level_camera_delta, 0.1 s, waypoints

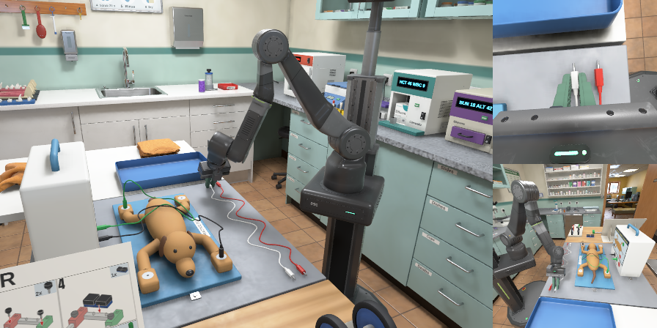R -128 567 1267, -22 87 45, 90 0 44, 11. Base. Camera 583, 1 35 94, 100 -2 0

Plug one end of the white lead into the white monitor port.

R500480500500500499489 B501500500
